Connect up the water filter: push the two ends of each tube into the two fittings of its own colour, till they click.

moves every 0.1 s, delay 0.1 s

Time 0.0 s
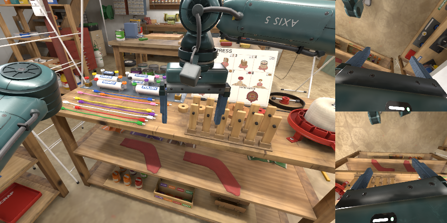C533 R515555325500600500400500503110e584510298 L372568290500600501400500503110e441530313 E502533

hold
R500503500 L500503500
R500510500e500509500 L500510500e500509500
R500518500e500518500 L500518500e500518500
R500523500e500523500 L500523500e500523500
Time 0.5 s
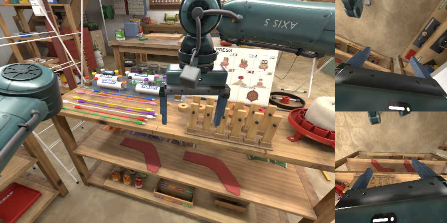C533 R515555325500600500400500503110e584510298 L372569290500600501400500503110e441530313 E502533

R500523500e500523500 L500523500e500523500
R500520500e500522500 L500520500e500521500
R500513500e499515500 L500513500e500515500
hold
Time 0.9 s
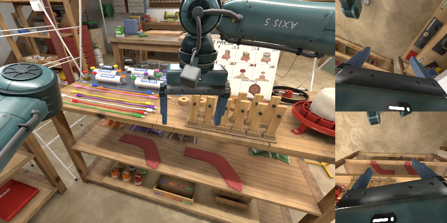C533 R515555325500600500400500503110e584510298 L372568290500600501400500503110e441530313 E502533

R500500500
hold
hold
R503501499500502499460
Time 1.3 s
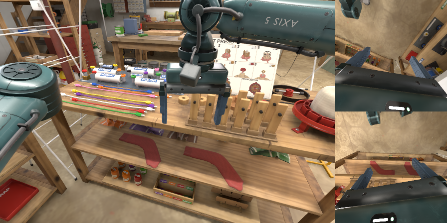C533 R515555325500600500400500503110e584510298 L372568290500600501400500503110e441530313 E502533

R507501498501505499460
R516502495503513497460
R525504492505520494460
R531505490507525493460
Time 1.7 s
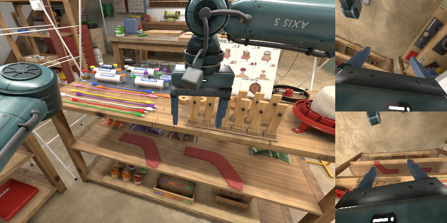C533 R521556323505600504402505520077e588509296 L372568290500600501400500503110e441530313 E502533

R534505489507528492460
R537504489507530492460
R537503489507529492465e517490483
R537502488507529492500e515490482
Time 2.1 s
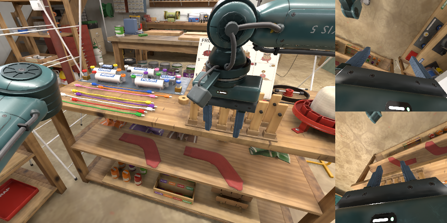C533 R536558319519598509420510559041e596505289 L372568290500600501400500503110e441530313 E502533

R536501487506529492500e514492484
R536501488506529492500e514495486
R536501488507530492500e512489482
R536502488507529492500e509486479
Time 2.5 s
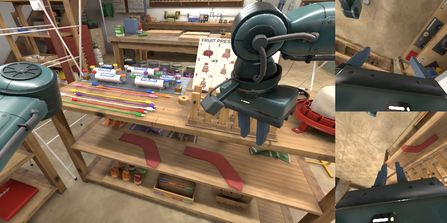C533 R551558314534594507453510587024e602502282 L372568290500600501400500503110e441530313 E502533

R536501487507530491500e510490481
R536501488507529492500e511497485
R534501489507527492500
R527501491505522494500
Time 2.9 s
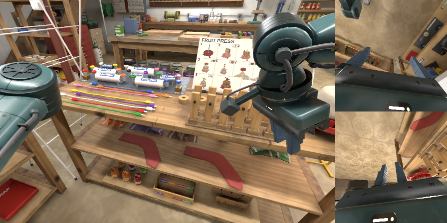C533 R567558308546589500494503600024e607499275 L372568290500600501400500503110e441530313 E502533

R519500493503516496500
R511500496502509497500
hold
hold
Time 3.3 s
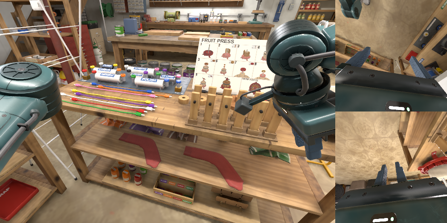C533 R572558306550587496509500600024e609500273 L372568290500600501400500503110e441530313 E502533

hold
hold
L499501496498500500500
L497502488496500499500
L495502478493500499500e489509501
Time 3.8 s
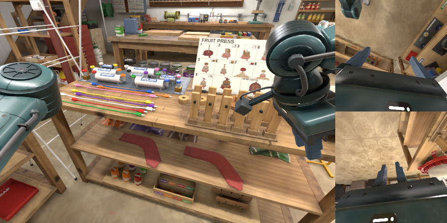C533 R572558307550587496509500600024e609500273 L372568289500600499400500503110e440530313 E502533

L494502469489500499500e485515501
L493502460486500498500e479520500
L494499452483500496500e473523498
L496495445481499494500e469526496
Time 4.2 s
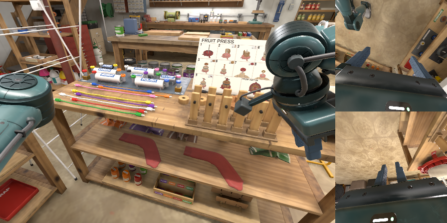C533 R572559307550587496509500600024e609500273 L369569275503598483400503503110e432538313 E502533

L499489439479498493500e466529493
L503482436477497492500e465532490
L509473434476495490500e461534485
L515464435475493488500e457535479
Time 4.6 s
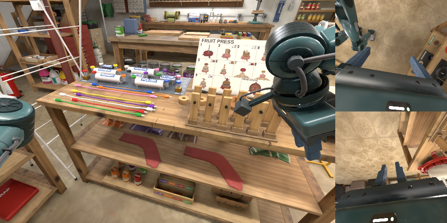C533 R572559307550587496509500600024e609500273 L370564249514588454401514497110e417550309 E502533

L522455441475490487500e456534473
L529448450476488486500e456533467
L536442462478485486500e456528462
L540440474481482488500e456522457
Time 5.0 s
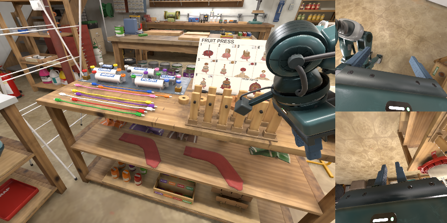C533 R572559307550587496509500600024e609500273 L380544226537563432407529476110e398563296 E502533

L542442486484481491500e457515453
L540450495487482496500e460508450
L538457500490483501500e463501449
L536463504492485504500e466491448
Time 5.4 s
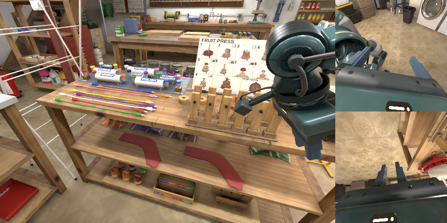C533 R572558307550587496509500600024e609500273 L397522221560544433420529447110e381567275 E502533

L535467508493487507500e470484450
L534472513493490508500e475478453
L534476518493491510500e479471456
L532481521494493510500e484467461
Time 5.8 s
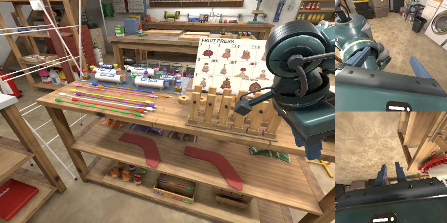C533 R572559307550587496509500600024e609500273 L411508225567544440428515432110e370557255 E502533

L531486523494494511500e489462467
L530491525494495511500e494461471
L527495525494497511500
L524498524495498511500
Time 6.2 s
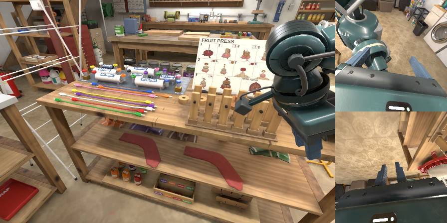C533 R572558307550587496509500600024e609500273 L424503235563550441433497426110e367541243 E502533

L522501523495499511500
L520504521495500510500
L516505519495501508500
L513506516495501507500
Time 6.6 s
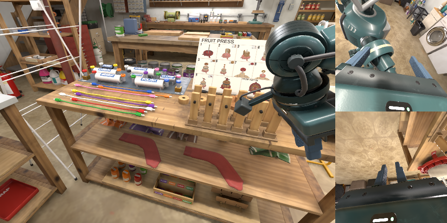C533 R572559307550587496509500600024e609500273 L433504244555554436435481427110e368525238 E502533

L511506514496502507500
L509505511497502506500
L507504509497501504500
L505504506498500503500
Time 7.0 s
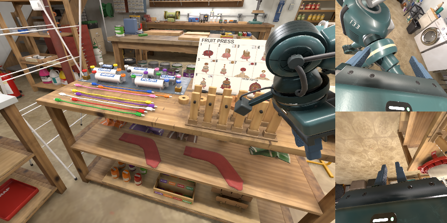C533 R572559307550587496509500600024e609500273 L437506249548555432435471430110e371516238 E502533

L503503504499500502500
hold
hold
hold
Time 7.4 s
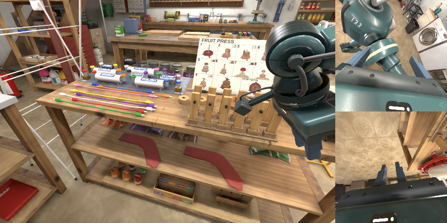C533 R572559307550587496509500600024e609500273 L438507251547555431435468431110e372515239 E502533

hold
L499501501
L498502503501498500500
L497504505501497499500
L496506506501496499500e497508497
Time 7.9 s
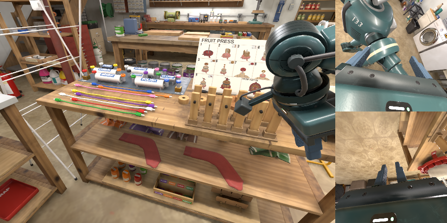C533 R572559307550587496509500600024e609500273 L437508252549555432437469429110e371516239 E502533

L495508508501495499500e497508496
L494509510502494499500e497510496
L493512512502494499500e496513498
L492514513503494499500e496514498
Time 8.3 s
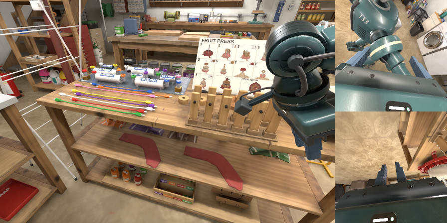C533 R572558307550587496509500600024e609500273 L435512256555555438442472424110e369521237 E502533

L491515515503493499500e495518499
L491517517502492499500e496519501
L491519519502492499500e496520502
L492521521502493500500e496521504
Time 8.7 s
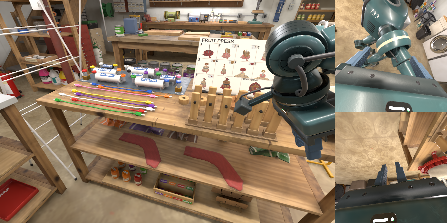C533 R572558307550587496509500600024e609500273 L432519263562556446450475417110e368529237 E502533

L493523522502494500500e497521508
L495525524502494501500e498520511
L497526525502495502500e499520512
L499528526501495502500e500520516
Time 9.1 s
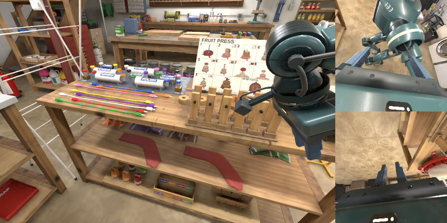C533 R572558307550587496509500600024e609500273 L430529273566558453457478412110e367537242 E502533

Re500500500 L501529528501496503500e501519519
L504529529502497505500e502518522
Re500499500 L508530531503498507500e504513527
L510530530502500508500e505510528
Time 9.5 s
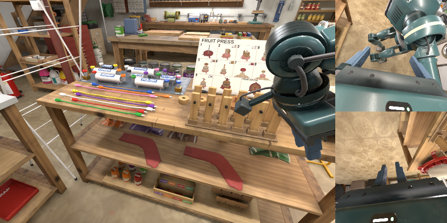C533 R572559307550587496509500600024e609500273 L431541285564563457462477410110e368545251 E502533

L511529529503500509500e507506529
L513528528504501511500e508503529
L513527528504501513500e508497528
L513525527505501514500e511493530
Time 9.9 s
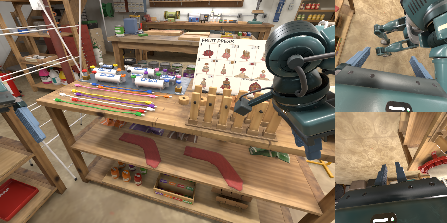C533 R572559307550587496509500600024e609500273 L437552297553575459465476410110e371546263 E502533

L512524527506502516500e511489529
Re500499500 L511522527507502517500e513486527
L507519526508502518500e513483524
L504517525509502518500e513480521
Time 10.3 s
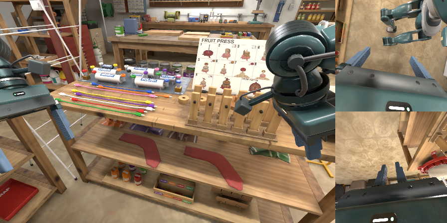C533 R572559307550587496509500600024e609500273 L441562308532589466468477408110e376541275 E502533

L501514525510502519500e513478519
L498511525510501520500e514476517
L494507524510501520500e514473514
L491505523510501519500e513473510
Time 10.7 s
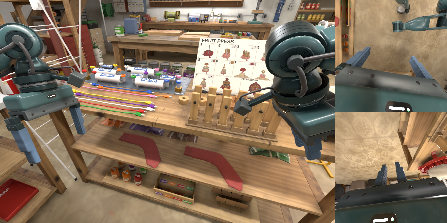C533 R572558307550587496509500600024e609500273 L440566319505598479472481406110e382531282 E502533

L488501523511501519500e513473508
L486498522511500518500e512476506
L486495520510500517500e511477504
L485493518509500516500e511477502
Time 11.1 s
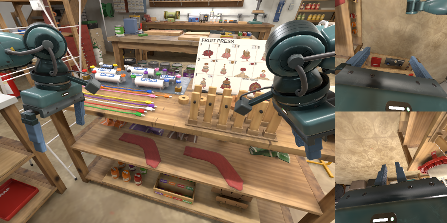C533 R572559307550587496509500600024e609500273 L435566328479598494476489404110e387520285 E502533

L485491517509499515500e510478500
L485490515508499514500e509481499
L486490512507499512500e508483499
L487490510506500510500e506486498
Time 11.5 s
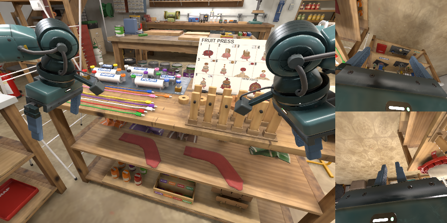C533 R572558307550587496509500600024e609500273 L429561334460592505478496402110e391512285 E502533

L489491508505500508500e505489498
L492493506504500506500e504492498
L495495504503499504500e503494499
L497497502
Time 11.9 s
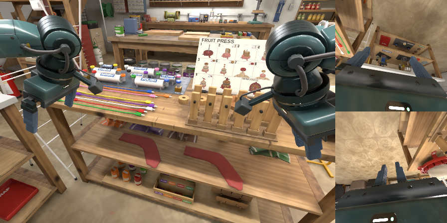C533 R572558307550587496509500600024e609500273 L425558337452587510479500402110e393508284 E502533

L499499501500500501500
hold
hold
L500499503500500500460
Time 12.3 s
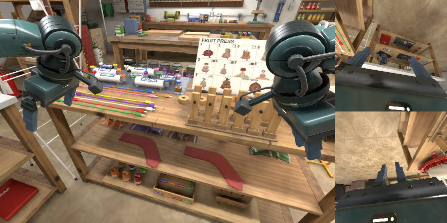C533 R572559307550587496509500600024e609500273 L425558337451587510479500402110e393508284 E502533

L500498507500500500460
L500496513500500500460
L501495516500500500460
L501494518500500500460
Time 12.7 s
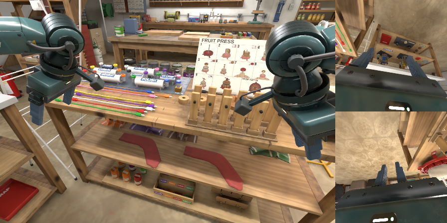C533 R572559307550587496509500600024e609500273 L425557342451587510479500402082e396508286 E502533

L500494517500500500460
L500494518500500500460
L500495517501500500460
L500496514
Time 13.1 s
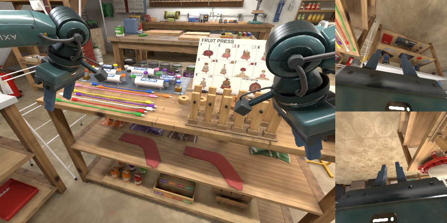C533 R572559307550587496509500600024e609500273 L425554349451587510479500402046e400507290 E502533

L500497510
L500498506
hold
hold
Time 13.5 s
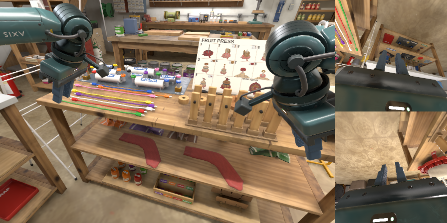C533 R572559307550587496509500600024e609500273 L425553352451587511479500402024e401507291 E502533

hold
B501499500
B503497499
B505493497
B508489496
B511485494
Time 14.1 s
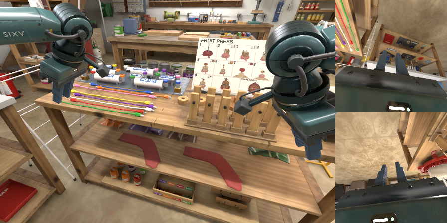C533 R572558307550587496509500600024e610500273 L425553352451587511479500402024e402507291 E502533

B514481493
B517478492
B520474491
B522472490
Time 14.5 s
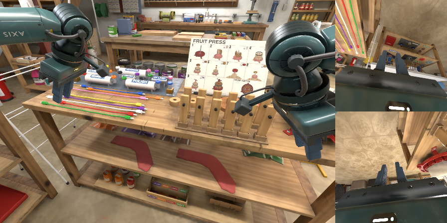C533 R572558307550587496509500600024e611500274 L425553352451587511479500402024e403507292 E502533

B523469489
B524467488
B526464487
B528463486
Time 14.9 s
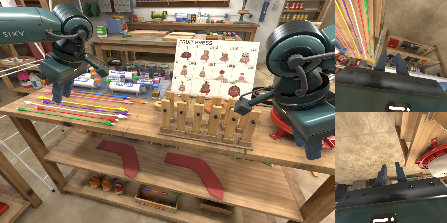C533 R572558307550587496509500600024e611500274 L425553352451587511479500402024e404507293 E502533

B529462485
B530460485
B530460485
B530460486
